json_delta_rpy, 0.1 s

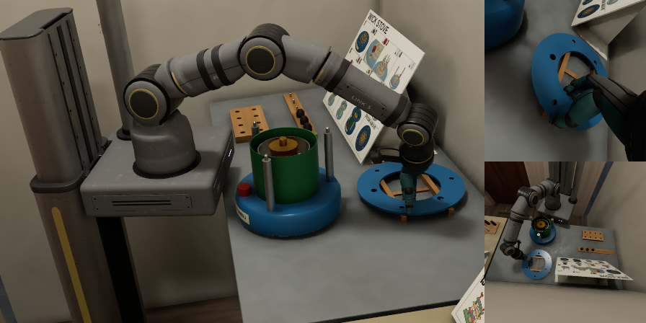R 572 -24 21, -2 -28 -96, 10 96 -28, 36, tips 13 12 104, 20 63 105, 5 58 105. Base. Camera 448 -1147 734, -17 87 -46, 99 14 -10

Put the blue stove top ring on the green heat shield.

{"arm": {"position": {"x": 0.0, "y": -0.1, "z": 1.4}, "grip": 0.22}}
